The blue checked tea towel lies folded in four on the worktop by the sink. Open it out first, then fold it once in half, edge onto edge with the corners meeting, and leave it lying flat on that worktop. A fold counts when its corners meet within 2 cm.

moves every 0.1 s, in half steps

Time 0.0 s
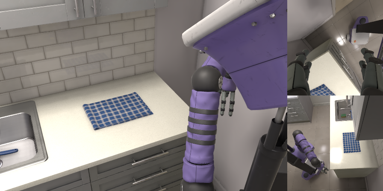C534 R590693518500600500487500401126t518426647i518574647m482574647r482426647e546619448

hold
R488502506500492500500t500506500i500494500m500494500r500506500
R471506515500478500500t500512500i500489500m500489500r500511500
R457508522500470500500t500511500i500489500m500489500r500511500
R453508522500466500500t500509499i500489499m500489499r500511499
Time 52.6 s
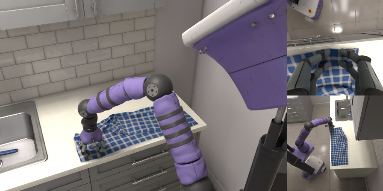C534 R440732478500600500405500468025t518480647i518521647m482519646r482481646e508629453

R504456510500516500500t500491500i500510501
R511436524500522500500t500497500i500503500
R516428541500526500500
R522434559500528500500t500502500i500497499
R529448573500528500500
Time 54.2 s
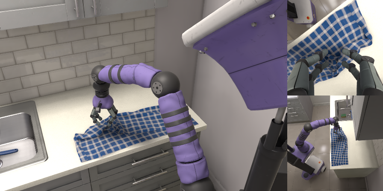C534 R451710508500600500401500515034t518475647i518525647m482525646r482475646e513629456

R503502538500534500500
R505504538500534500500
R505504536500534500500e493518520
R503504536500534500500e493520520
R503502536500534500500e491520518
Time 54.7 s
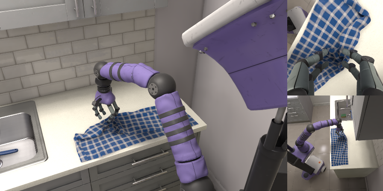C534 R452711519500600500411500546034t518475647i518525647m482525646r482475646e511634461

R505504536500534500500
R505506536502534500500
R505508536502532500500
R505508536500532500500
R507508536500534500500
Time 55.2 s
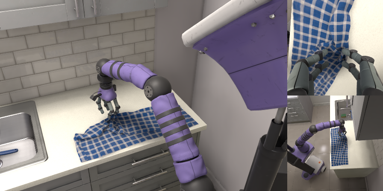C534 R453713529500600500431500572034t518475647i518525647m482525646r482475646e508640466

R505510536500534500500
R505512534500534500500
R505516534500534500500
R505514530502530500500
R503508516502518500500
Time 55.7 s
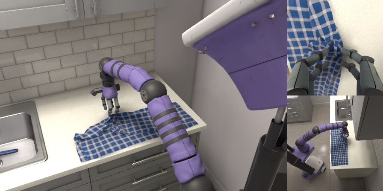C534 R455716538500600500457500590034t518475647i518525647m482525646r482475646e504647471

hold
hold
hold
hold
R508508504498500502500t500505500i500495500m500495500r500504500
R516520505
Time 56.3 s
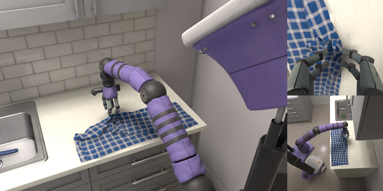C534 R455717539500600500459500591032t518476647i518524647m482524646r482475646e505648472

R520530507t500505500i500495500r500504500
R516532505t500503500i500496500m500496500r500504500
R512532504i500498500m500498500r500501500
R508530502t500506498i500492498m500492498r500508498
R504522500t500501500i500499500m500499500r500500501
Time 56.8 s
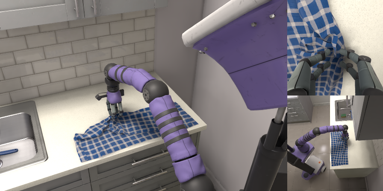C534 R459726540500600500459500591019t518482646i518518646m482518646r482481646e507648473

R502514500r500501500
Rr500499501
R500502500
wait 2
Rt500503500i500498500m500498500r500502500
Rt500505500i500496500m500496500r500505500
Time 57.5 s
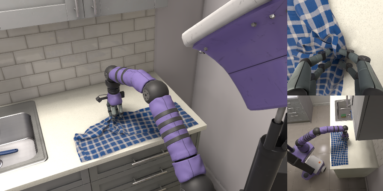C534 R460728540500600500459500591018t518483647i518517646m482518646r482482646e507648473

Rt500505500i500495500
Rt500505500i500495500m500496500r500505500
Rt500505500i500495500m500496500r500505500
Rt500505500i500495500m500496500r500505500
Rt500505500i500495500m500496500r500505500
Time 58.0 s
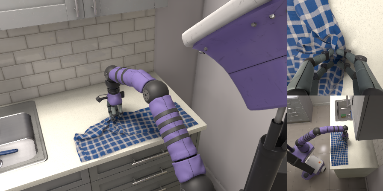C534 R460728540500600500459500591003t518491647i518510647m482512646r482489647e507648473

Rt500505500i500495500m500495500r500505500
Rt500505500i500495500r500505500
Rt500506499i500494499m500495500r500505500
Rt500507499i500492499m500495500r500505500
Rt500503499i500497499m500494500r500506500
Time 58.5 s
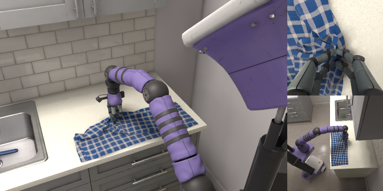C534 R460728540500600500459500591000t518494648i518509648m482507647r482494648e507648473

Rt500503498m500493499r500506499
Rt500508497i500490496m500493497r500507497
Rt500514494i500483492m500486492r500515492
Rt500518491i500476488m500479488r500522487
Rt500519491i500474487m500478488r500523487
Rm500478488
hold
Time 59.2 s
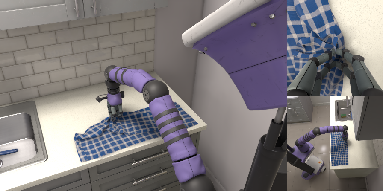C534 R460728540500600500459500591000t518496648i518509648m482506647r482496648e507648473

Rt500517491
hold
R500498500
R498486500
R494470498
R490454496500498500500
R488442496
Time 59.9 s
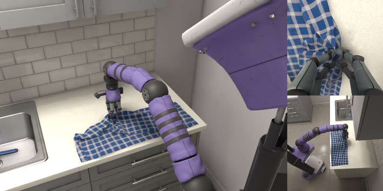C534 R458720540500600500459500591000t518497648i518509648m482506647r482496648e506648472

R488438498
R488438498
R488446496
R490458496
R496476498
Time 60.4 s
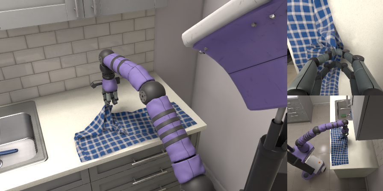C534 R455706539500600500459500591000t518497648i518509648m482506647r482496648e504648471

hold
hold
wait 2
R492478498508496504500
R482456497516490509500
R476446495520484511500
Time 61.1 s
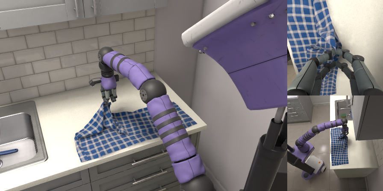C534 R453701539496600506456493589000t518496648i518509648m482506647r482496648e505644468

R468448497522480513500
R458446500522478511500e511472478
R452446502520476509500
R444452506518474509500
R440460506516476507500
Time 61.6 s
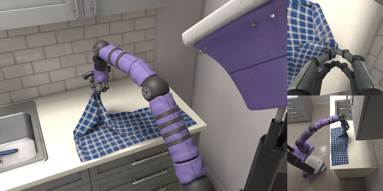C534 R440687540483596523439472574000t518496648i518508648m482506647r482496648e505638463

R448468506514484505500
R460478507510492506500
R478488505
hold
R500500500
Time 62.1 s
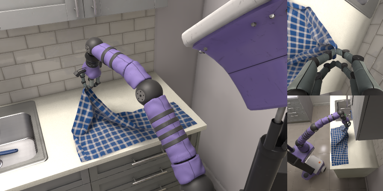C534 R431682541478593528435464567000t518496648i518508648m482506647r482496648e500641463

hold
hold
hold
hold
hold
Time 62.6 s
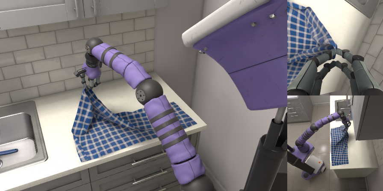C534 R431682541478593529435464567000t518496648i518508648m482506647r482496648e500641463

hold
hold
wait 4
R478500509506498508500
R457504518515494513500
R441508524521490515500
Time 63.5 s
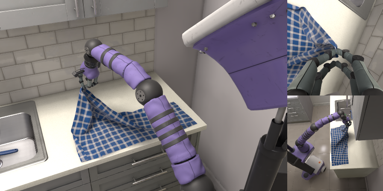C534 R426682543473590533436457564000t518496648i518508648m482506647r482496648e500642463

R431508529525488515500
R421514533525486515500
R415522537524484513500
R415536539524484511500
R419546537524486509500
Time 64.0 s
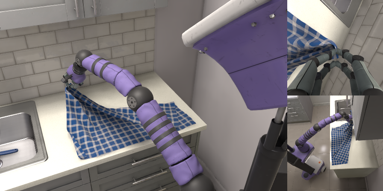C534 R404688553457577547435437543000t518496648i518508648m482506647r482496648e491652466

R427558535522486509500
R437570532522486507500
R445578528522486507500
R451580522522488505500
R463574517518490505500
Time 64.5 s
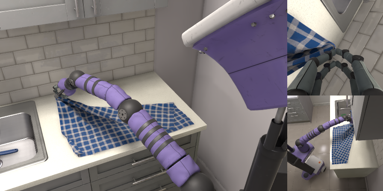C534 R387707561446564555435427520000t518496648i518508648m482506647r482496648e482669470

R470564513512494506500
R478548511508498506500
R482536507506498504500
R492518502
R500506500500500502500
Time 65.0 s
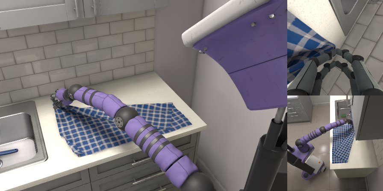C534 R381719563442557558437424512000t518496648i518508648m482506647r482496648e479678471

hold
hold
hold
R500498500
hold
